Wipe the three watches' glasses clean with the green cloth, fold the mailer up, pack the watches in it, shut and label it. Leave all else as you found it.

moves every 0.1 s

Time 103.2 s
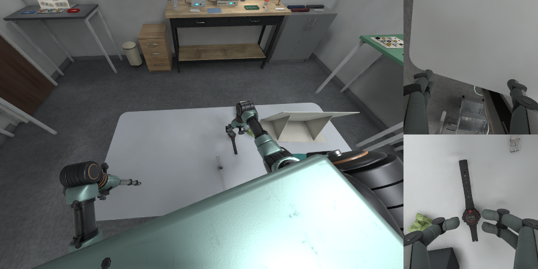C557 R556681370500600501400500504033t500474629i512525631m488525631e573620292 L409660282500600500594500533126t500575645i512426647m488426647e426628208 E480557

R500478499
hold
hold
hold
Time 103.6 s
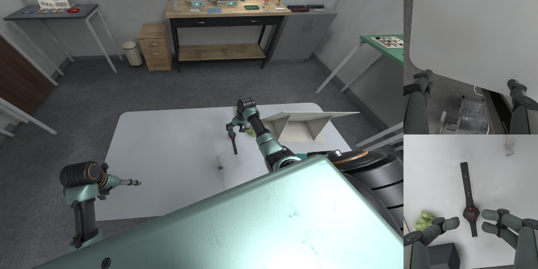C557 R556679370500600500400500504033t500474629i512525631m488525631e574619292 L409660282500600500594500533126t500575645i512426647m488426647e426628208 E480557

R490501479500498500500t500501500i500499500m500499500
R481503459500496500500
R475505447500496500500
R475504448500496500500
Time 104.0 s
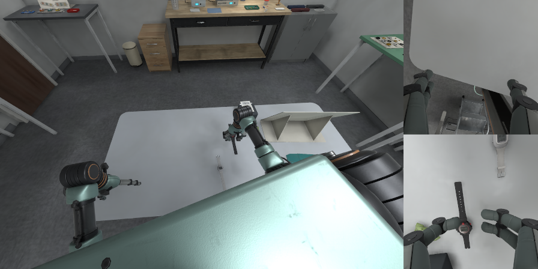C557 R548680355500600500400500499032t500475629i512524631m488524631e574624281 L409660282500600500594500533126t500575645i512426647m488426647e426628208 E480557

R475505449500496500500
R475505449500495500500
R475505449499495500500
R476504449499495500500
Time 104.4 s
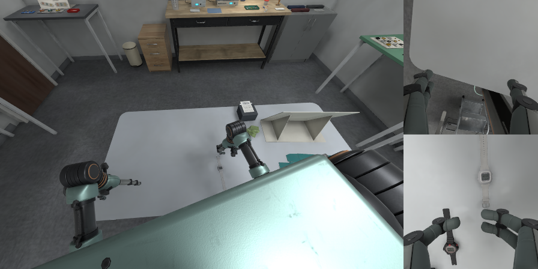C557 R537682334500600500400500492032t500475629i512524631m488524631e567629262 L409660282500600500594500533126t500575645i512426647m488426647e426628209 E480557

R476504449500495500500
R478504453500496500500
R485502469
hold
